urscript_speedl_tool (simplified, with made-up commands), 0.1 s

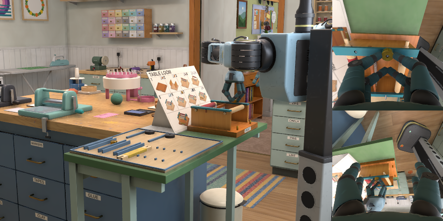R 495 247 2011, -34 88 -34, 71 0 -71, 112, tips 19 -66 131, 19 66 131, -19 66 131, -19 -66 131. L 310 305 1905, -5 100 -6, 85 1 -53, 18, tips 19 17 130, 19 -17 131, -19 -5 127, -19 5 127. Base. Camera 435, 0 18 98, 100 0 0

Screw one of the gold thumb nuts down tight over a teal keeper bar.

right: speedl(in_tool([0.000, 0.000, 0.000, 0.00, 0.00, 0.00]), a=5)
right: rq_move(0)
right: set_thumb([0.000, 0.000, 0.000])
right: set_index([0.000, 0.000, 0.000])
right: set_middle([0.000, 0.000, 0.000])
right: set_ring([0.000, 0.000, 0.000])
left: speedl(in_tool([-0.001, -0.010, 0.001, 0.07, 0.03, 0.60]), a=5)
left: rq_move(248)
left: set_thumb([0.000, 0.000, 0.000])
left: set_index([0.000, 0.000, 0.000])
left: set_middle([0.000, 0.000, 0.000])
left: set_ring([0.000, 0.000, 0.000])
set_base([0.000, 0.000, 0.00])
